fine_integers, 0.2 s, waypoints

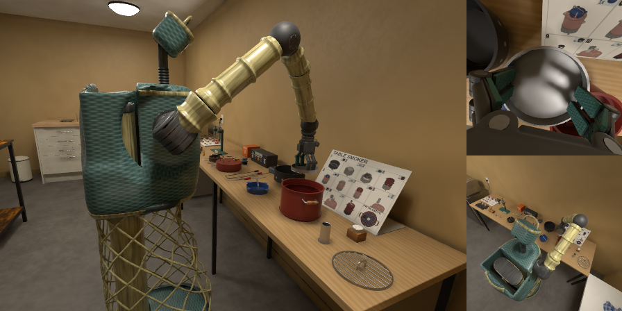R 753 -66 181, 0 0 -100, -11 -99 0, 105. Base. Camera -20 -1093 545, 33 91 -24, 94 -33 3
75257,-6581,18051,31330,-1732,-36,10470,0,0,0

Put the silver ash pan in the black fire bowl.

76566,4203,15539,31381,-1711,-61,10502,60,0,-2
